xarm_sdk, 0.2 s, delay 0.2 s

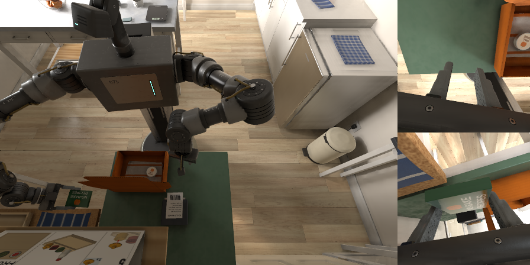R 497 -355 91, 7 72 -69, -99 14 6, 74. L 415 184 222, 0 0 -100, -36 -93 0, 35. Base. Camera 674 215 994, -45 5 -89, 11 99 0
right.set_servo_cartesian([497.3, -354.8, 90.7, 175.4, 46.4, -101.7])
right.set_gripper_position(571)
left.set_servo_cartesian([414.9, 184.4, 222.1, -179.9, 0.0, -21.3])
left.set_gripper_position(269)
base.move(0.0, 0.0, 0.0)

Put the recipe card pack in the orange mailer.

right.set_servo_cartesian([412.4, -343.0, 122.4, 167.0, 46.8, -107.1])
right.set_gripper_position(494)
left.set_servo_cartesian([415.0, 184.5, 222.1, -179.8, 0.0, -21.3])
